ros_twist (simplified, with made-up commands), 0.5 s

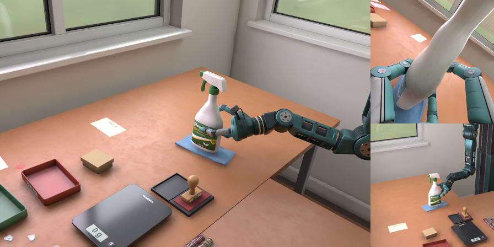R 510 217 100, 95 19 -26, 19 -98 0, 58, tips 0 -51 152, 27 16 150, -26 15 150. Camera -121 1094 703, 56 -66 -49, -73 -68 7

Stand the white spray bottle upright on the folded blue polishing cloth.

twist: {linear: {x: 0.000, y: 0.001, z: -0.026}, angular: {x: 0.00, y: 0.00, z: 0.00}}
gripper: {position: 0.043}
thumb: {thumb_x: 0.000, thumb_y: 0.000, thumb_z: 0.000}
index: {index_x: 0.000, index_y: 0.000, index_z: 0.000}
middle: {middle_x: -0.002, middle_y: 0.000, middle_z: 0.001}
